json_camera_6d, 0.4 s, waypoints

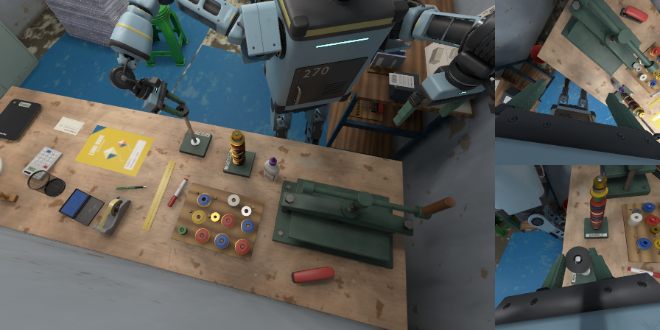R -245 -207 896, 71 32 62, -2 90 -43, 43. L 422 -120 589, 1 42 91, -98 19 -7, 110. Base. Camera 985, -1 -42 -91
{"right": {"position": [-0.245, -0.207, 0.896], "rotation": [0.700, -0.294, -0.650, -0.025, 0.901, -0.434], "gripper": 0.043}, "left": {"position": [0.422, -0.120, 0.589], "rotation": [0.203, 0.886, -0.417, -0.979, 0.190, -0.073], "gripper": 0.110}, "base": [0.000, 0.000, 0.000]}

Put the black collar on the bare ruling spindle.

{"right": {"position": [-0.242, -0.142, 1.033], "rotation": [0.702, -0.294, -0.649, -0.025, 0.901, -0.434], "gripper": 0.035}, "left": {"position": [0.421, -0.120, 0.589], "rotation": [0.203, 0.886, -0.417, -0.979, 0.190, -0.073], "gripper": 0.110}, "base": [0.000, 0.000, 0.000]}
